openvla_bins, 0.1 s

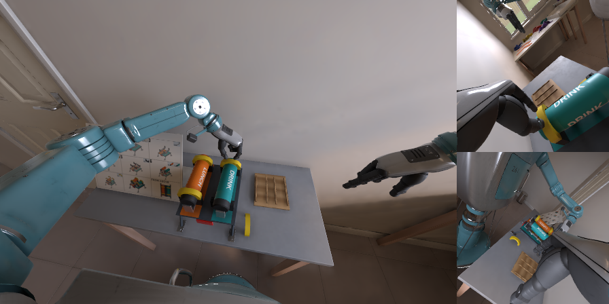R 353 90 376, 0 69 73, -98 -14 14, 63, tips 15 -6 125, 15 100 126, 6 44 74. L 9 18 573, 0 69 73, -100 -7 7, 9, tips 15 -30 125, 16 -64 125, 6 -43 74. Base. Head 8 47. Camera 1416, 0 -69 -73

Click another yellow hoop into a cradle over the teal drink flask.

128 128 128 128 128 128 167 128 128 128 128 128 128 128 128 128 128 129 129 129 131 131 23 128 128 128 128 128 128 128 128 128 128 128 128 128 128
